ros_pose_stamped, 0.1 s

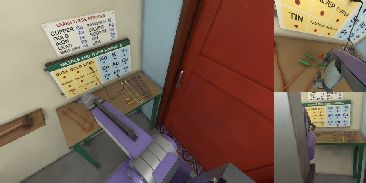R 633 -18 78, 5 20 -98, 68 -72 -11, 10, tips 17 27 104, 18 68 105, 6 36 87, -9 31 78, -18 33 70. Base. Camera 13 117 855, 48 -46 -74, -69 -72 0
pose: {position: {x: 0.6328, y: -0.0175, z: 0.0781}, orientation: {x: -0.926, y: -0.365, z: -0.059, w: 0.083}}
gripper: {position: 0.0101}
thumb: {thumb_x: 0.0174, thumb_y: 0.0272, thumb_z: 0.1041}
index: {index_x: 0.0178, index_y: 0.0684, index_z: 0.1051}
middle: {middle_x: 0.0062, middle_y: 0.0361, middle_z: 0.0867}
ring: {ring_x: -0.0085, ring_y: 0.0312, ring_z: 0.0783}
little: {little_x: -0.0184, little_y: 0.0326, little_z: 0.0699}
base: {forward: 0.0000, left: 0.0000, turn_left: 0.000}

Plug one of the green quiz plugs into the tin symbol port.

pose: {position: {x: 0.6464, y: -0.0062, z: 0.0525}, orientation: {x: -0.903, y: -0.413, z: -0.100, w: 0.059}}
thumb: {thumb_x: 0.0173, thumb_y: 0.0271, thumb_z: 0.1041}
index: {index_x: 0.0178, index_y: 0.0684, index_z: 0.1050}
middle: {middle_x: 0.0059, middle_y: 0.0354, middle_z: 0.0861}
ring: {ring_x: -0.0085, ring_y: 0.0317, ring_z: 0.0772}
little: {little_x: -0.0183, little_y: 0.0328, little_z: 0.0703}
